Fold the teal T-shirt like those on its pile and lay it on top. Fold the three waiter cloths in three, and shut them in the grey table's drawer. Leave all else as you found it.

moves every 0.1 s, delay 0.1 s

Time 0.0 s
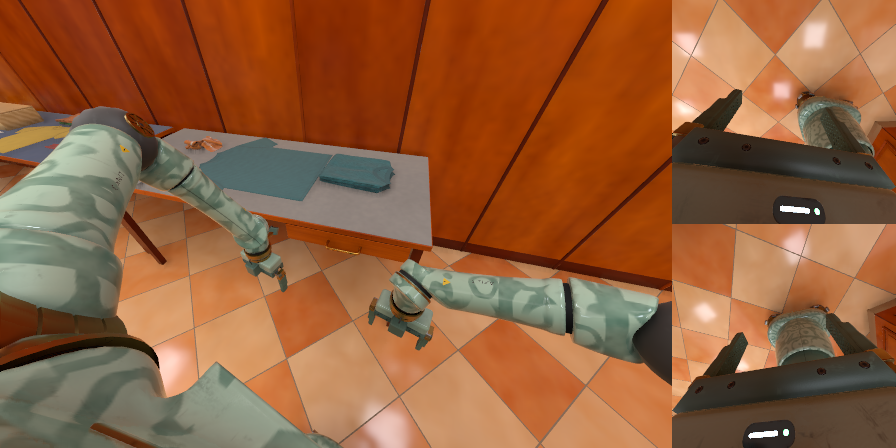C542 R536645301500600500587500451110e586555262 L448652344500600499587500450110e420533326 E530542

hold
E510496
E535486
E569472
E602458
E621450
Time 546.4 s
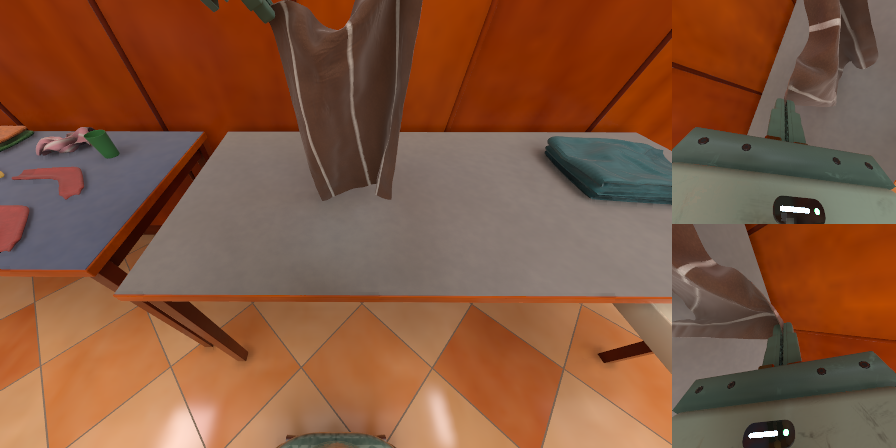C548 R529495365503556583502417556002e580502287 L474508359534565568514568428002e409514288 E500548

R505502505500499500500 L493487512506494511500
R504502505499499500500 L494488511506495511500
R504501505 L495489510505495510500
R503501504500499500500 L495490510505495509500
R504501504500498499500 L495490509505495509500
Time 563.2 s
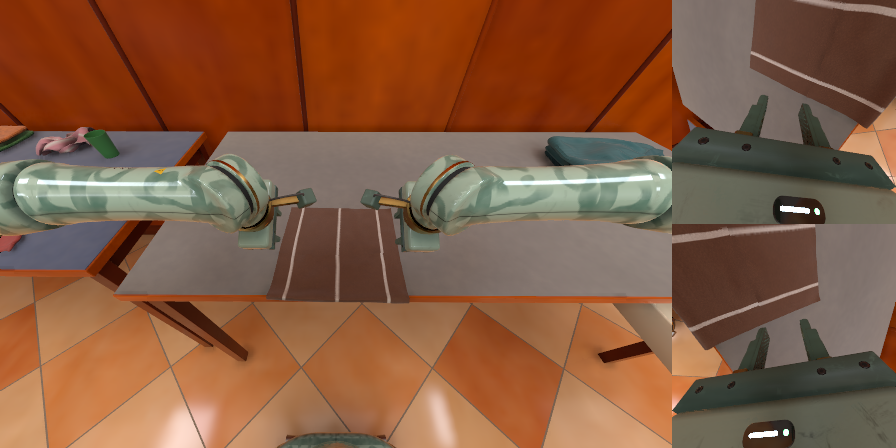C548 R534589322500584555500445584044e605538284 L468589323500583555499555417044e396540285 E500548

R500498500512500500500 L500498498512500500500
R500499500511500500500 L500499498511500500500
R500499499510501499500 L500499498509500500500
R500499499508501499500 L500499498508500500500
R500500499505500500500
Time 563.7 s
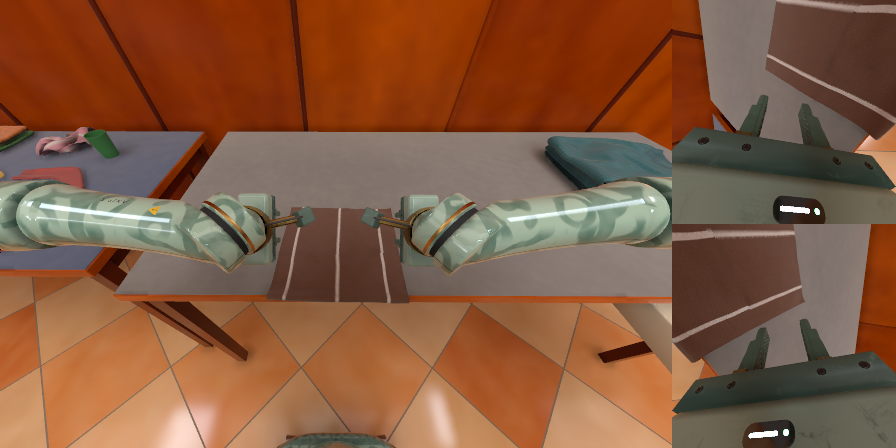C548 R534589322501572570501430572044e605541284 L468589322500572570499570428044e396543285 E500548

hold
R500499500
hold
B499500500
B490500500
B475500500
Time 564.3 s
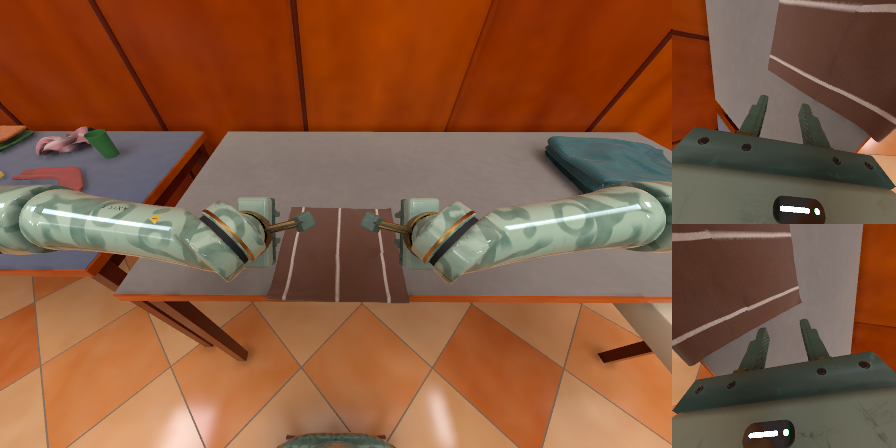C548 R533589321501571571501429571044e605541284 L468589322500571570499570429044e396543285 E500548

B461500500
B456500500
B462500500
B477500501
L500501502500500500500
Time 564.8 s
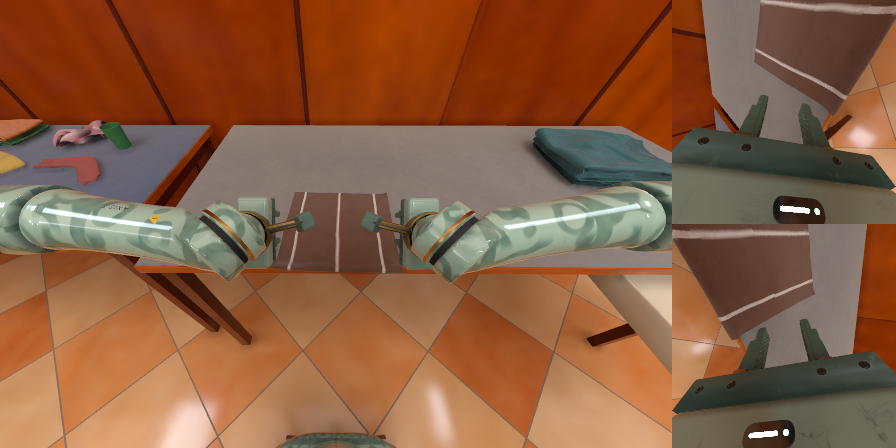C548 R533589322501570571501429570044e605541285 L468589323500571571499571429044e396544286 E500548

hold
hold
hold
hold
hold
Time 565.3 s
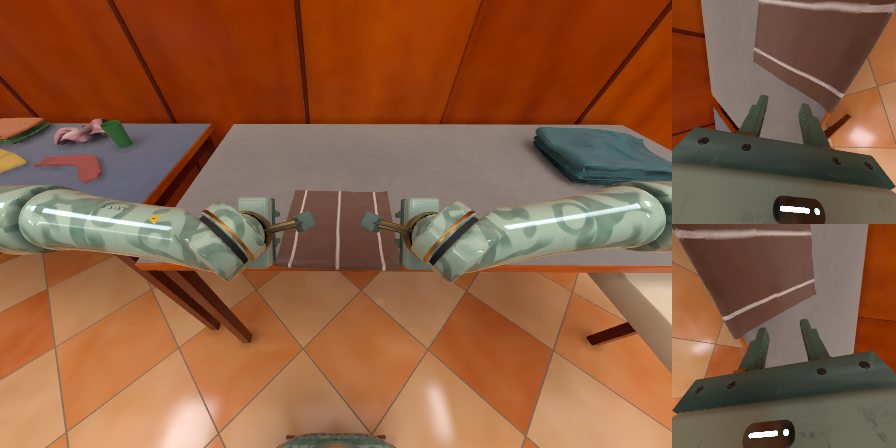C548 R533589322501570571501429570044e605541284 L468589322500571571499571429044e396543285 E500548

hold
R500500499502500500500 L500500499502500500500
R500500499505500500500 L500500499505500500500
R500501499507500500500 L501501499507500500500
R500503498508500500500 L501502498508500500500
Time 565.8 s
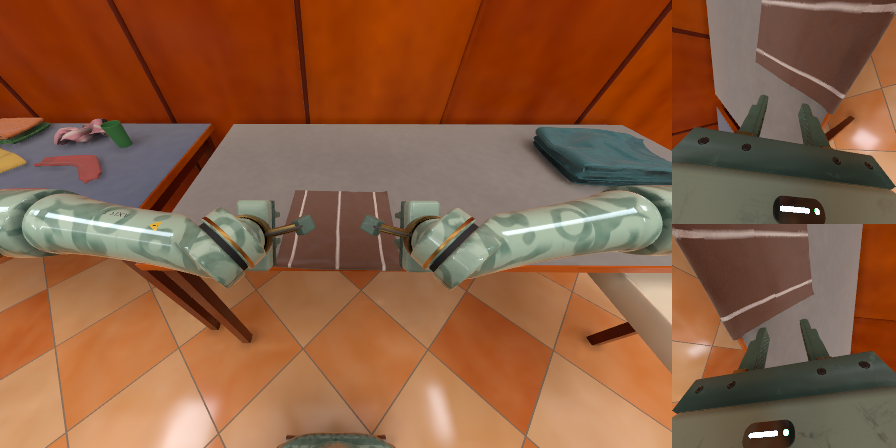C548 R533589322501566575501425566044e605543284 L468589322500567575499575433044e396545285 E500548

R500503497509500500500 L501503497509500500500
R501504496509500500500 L500504496510500500500
R501506494510500500500 L500506495511500500500
R501508493511500499500 L500507493511500500500
R500509492512500499500 L501509491512500500500
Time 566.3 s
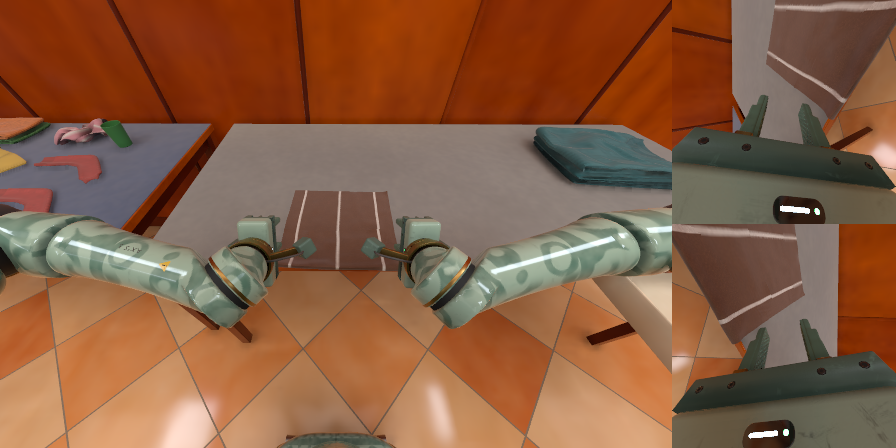C548 R534592319501553585500415553044e604551283 L468592320500552585500585448044e397553284 E500548

R500510491513500500500 L501510490512500500500
R500511490513501500500e494525497 L500511489513500500500
R500511488513501500500e493525496 L500511489513500500500
R500512486512500500500e494526494 L500512487512501500500
R501513484511500500500e495528491 L500512484511501500500
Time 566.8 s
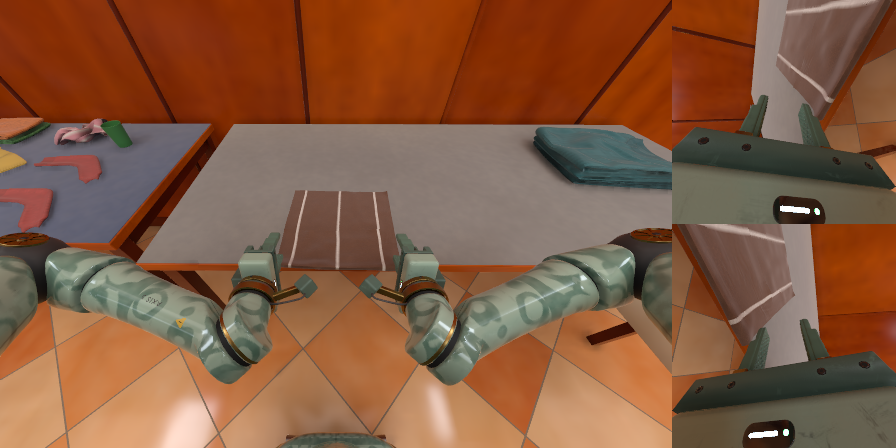C548 R534598314501532595501405532044e601564281 L468598315501532595500595468044e400565282 E500548

R500514477510500500500e495532487 L500513476510500500500
R499514471508500500500e496537481 L500515471509500500500
R500516474507500499500e499534479 L500517474507500500500
R501517483506500499500e500526481 L500518482505500500500e502525483
R500519492e500517487 L500519492503500500500e500519485
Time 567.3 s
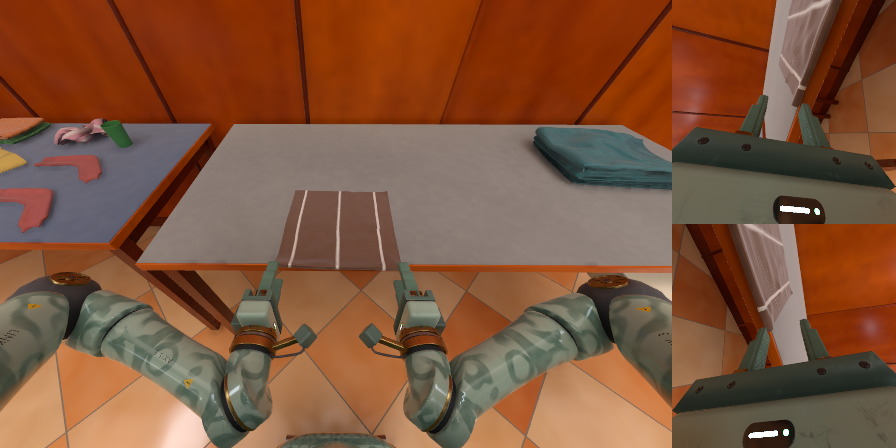C548 R534606303501518598500402518044e600580272 L468606303501518598500598482044e402580274 E500548

R500520497501500500500 L499519497e499513489
R500519501 L500518500
R500516501 L500516501
R500510500 L500511500
hold
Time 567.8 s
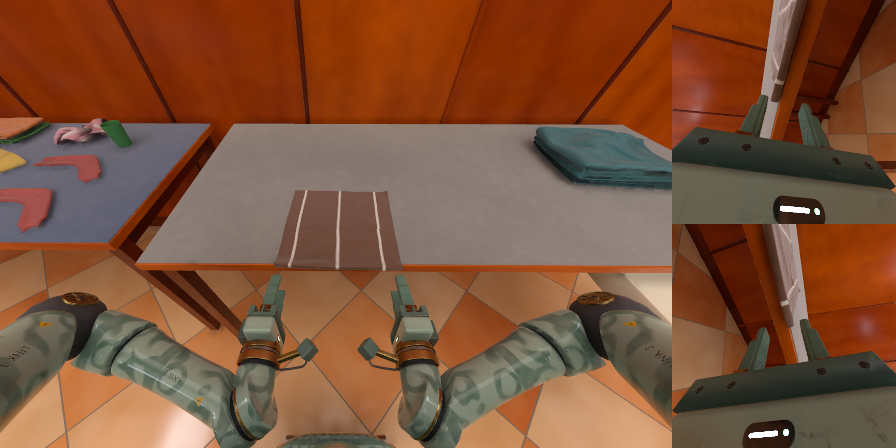C548 R534614302501517599500401517044e599583270 L468614303501517599500599483044e402584271 E500548

hold
hold
R499499510 L501498511
R499499519 L501498522
R500498524 L501498526
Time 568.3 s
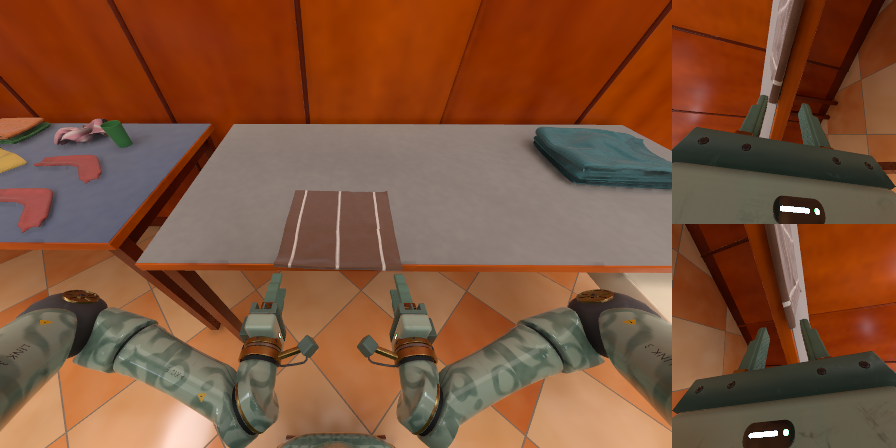C548 R533614306501517599500401517044e598581272 L468614307501517598500599483044e402582273 E500548

R500498521500500500496e498485513 L500498522500500500496e503486513
R500498518 L500498518
R500498514500500500488 L500498514500500500492
R500498508 L501498507
R500498502500500500492 L500498501500500500492
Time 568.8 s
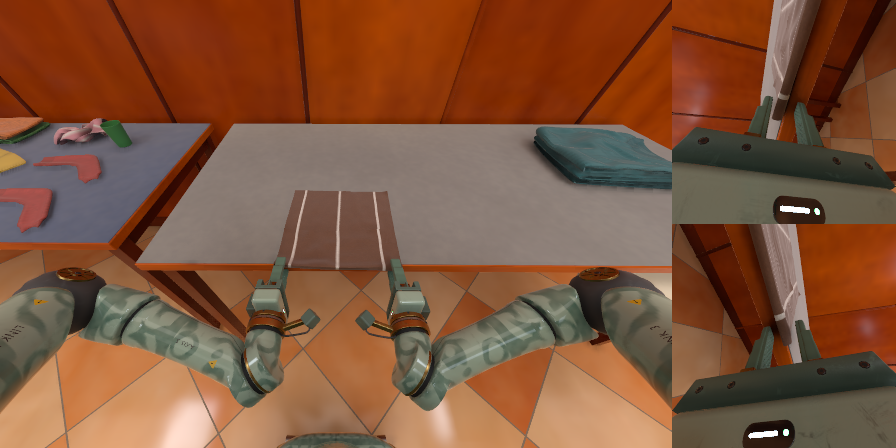C548 R533614314501517599500401517032e597576277 L468613316501517599500599483032e403576278 E500548

R500498499 L500498499
R500498498
hold
L500499499
R500500500500500500492 L500499499500500500492
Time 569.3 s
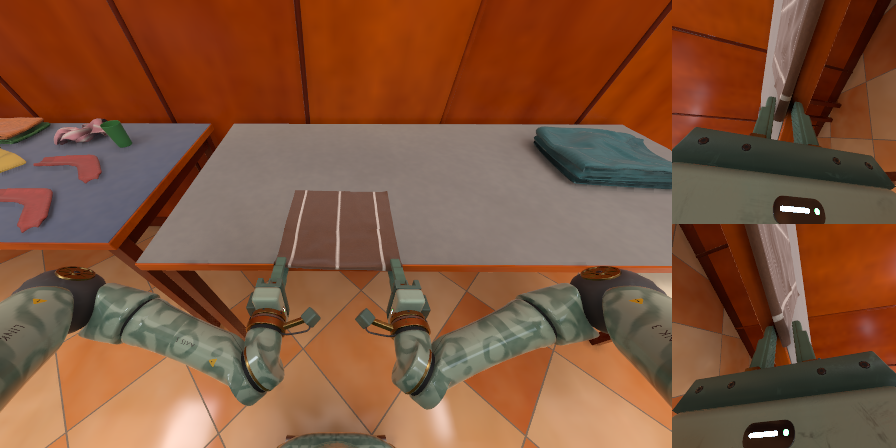C548 R533613314501517599500401517024e598576277 L468613316501517599500599483024e403576278 E500548

R500500499
R500499499500500500493 L500500499500500500493
R500500499
R500501499500500500497 L500501499500500500496
R500502498 L500502499
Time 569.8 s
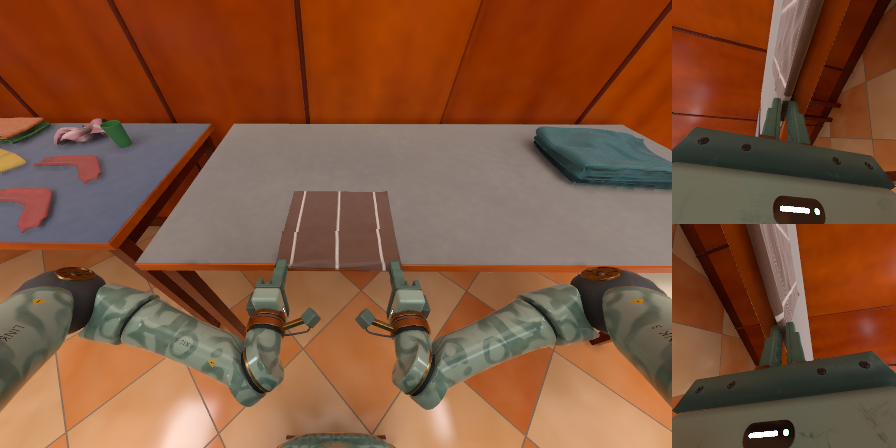C548 R533613314501517599500401517003e598576277 L468613315501517599500599483003e403576277 E500548

R500502498 L500502499500500500495
R500502499 L500502499
R500502499
L500502499
hold
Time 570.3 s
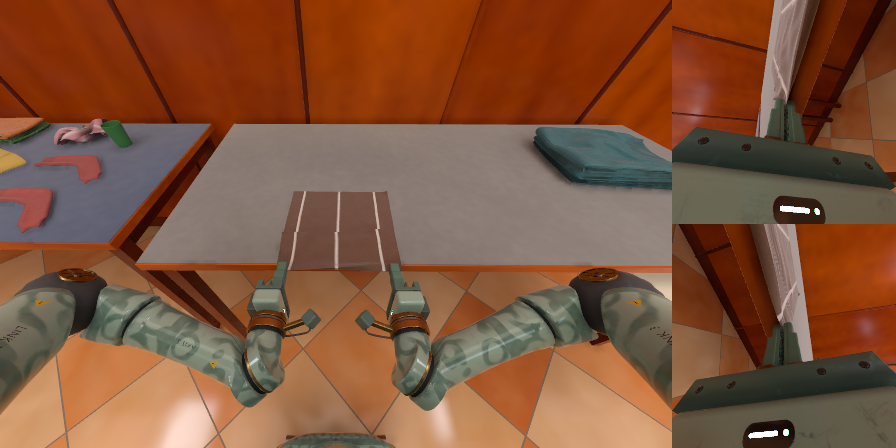C548 R533614314501516599500401516003e597576277 L469614315501516599500599484003e403577277 E500548

hold
R500497498498500500500 L499496497498500500500
R501491498497500500500 L499490496497500500500
R501485498496500500500 L499485497496500500500
R500482499496500500500e505489503 L500483498496500500500e496491503
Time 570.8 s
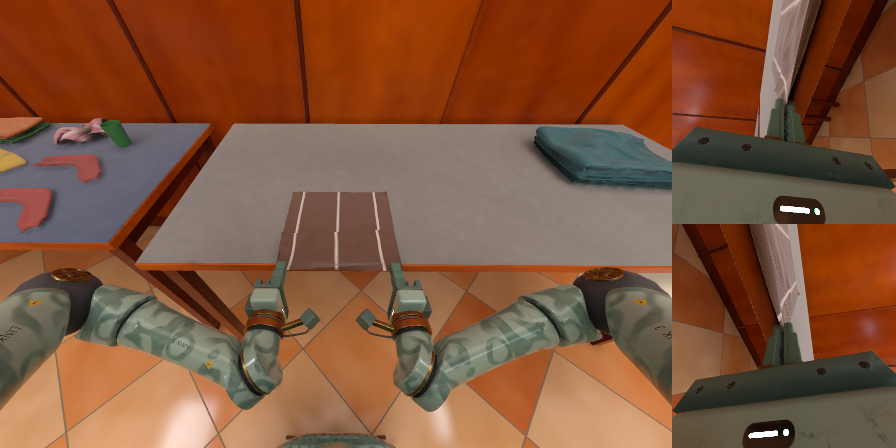C548 R533610313501521598500402521003e599575276 L468610314501521598500598479003e402576277 E500548

R500482501495500500500e504486505 L500482500495500500500e496488504
R500482503493500500500 L499482503494500500500e495487504
R500481505492500500500 L499481505492499500500e494485504
R500480507491500500500 L499480507491499501500
R501479509491500501500 L500479510490500501500
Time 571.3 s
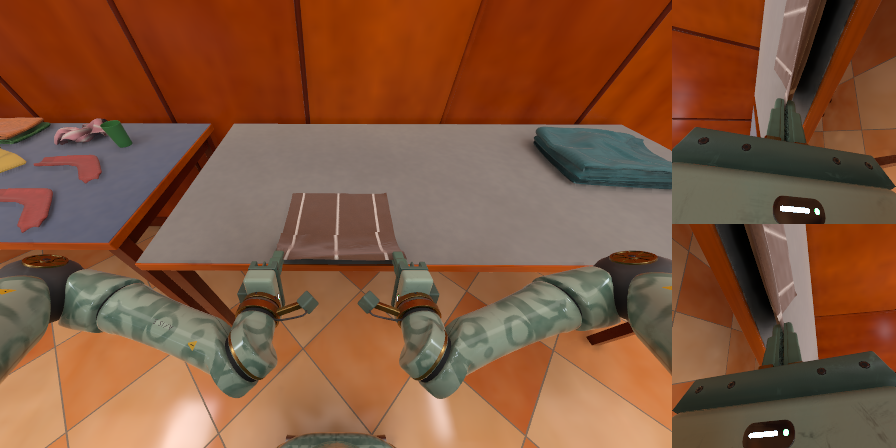C548 R533602316501532595500405532003e602567279 L468601316501532595500595468003e399569280 E500548

R501479511490500501500 L500480512490500500500
R500479513489500500500 L500479513490500500500
R500478514489501500500 L499478513489500500500e496473508
R500476513489501500500 L499476513488500500500e496470508
R500475511489500500500 L500475512488500500500e497470507
